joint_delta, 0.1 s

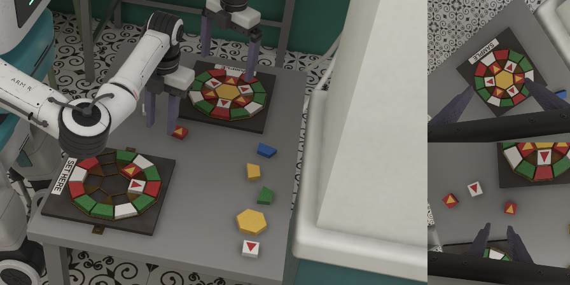R joints 74 16 -79 98 -104 98 3, 415 -19 908, -1 0 -100, 97 -24 -1, 41. L joints 99 35 -103 84 98 -83 -73, 529 201 949, 0 1 -100, 87 -50 0, 128. Torso joints 382. Base. Camera 655 -1116 1896, -8 73 -68, 98 18 8

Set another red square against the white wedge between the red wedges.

R503437489398477477488500
